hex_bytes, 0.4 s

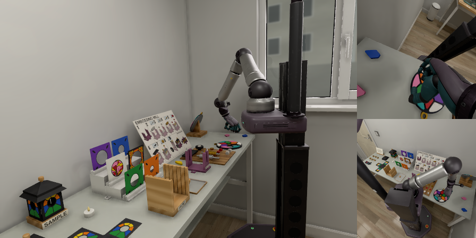R 364 406 1601, -7 95 31, 80 24 -55, 28, tips 16 17 107, 16 77 108, 6 44 74, -10 40 66, -21 39 59. Base. Camera 485, -1 18 98, 100 6 0

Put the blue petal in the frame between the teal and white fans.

B9D8718F07187C0533B43800800800800800800800800800800800800800800800800800800
